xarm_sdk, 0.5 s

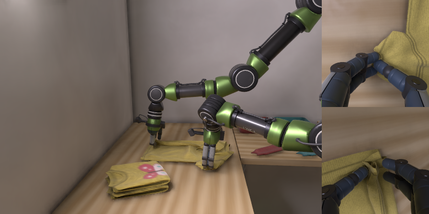R 697 -168 30, 16 -54 -83, -1 -84 54, 22, tips 0 -20 146, 12 19 146, -12 19 146. L 431 21 24, 10 0 -99, 0 -100 0, 0, tips 0 6 144, 12 -3 147, -12 -3 146. Base. Camera 283 991 467, 31 -92 -23, -95 -31 -3
right.set_servo_cartesian([697.4, -168.3, 30.5, 146.8, -8.0, 4.8])
right.set_gripper_position(145)
right.move_thumb(0.0, -20.0, 145.5)
right.move_index(11.5, 18.7, 146.4)
right.move_middle(-11.5, 18.5, 146.5)
left.set_servo_cartesian([431.1, 20.7, 24.1, -179.9, -5.9, 0.2])
left.set_gripper_position(0)
left.move_thumb(0.0, 6.1, 144.5)
left.move_index(11.5, -2.6, 147.1)
left.move_middle(-11.5, -2.8, 145.5)
base.move(0.0, 0.0, 0.0)

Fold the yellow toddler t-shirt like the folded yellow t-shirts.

right.set_servo_cartesian([697.4, -168.2, 33.5, 146.8, -8.0, 4.8])
right.set_gripper_position(150)
right.move_thumb(0.0, -20.1, 145.6)
right.move_index(11.5, 19.3, 146.5)
right.move_middle(-11.5, 19.2, 146.4)
left.set_servo_cartesian([431.1, 20.7, 24.1, -179.8, -5.9, 0.2])
left.move_thumb(0.0, -21.8, 126.4)
left.move_index(11.5, 22.0, 132.1)
left.move_middle(-11.5, 18.6, 133.0)
base.move(0.2, 0.1, 0.0)
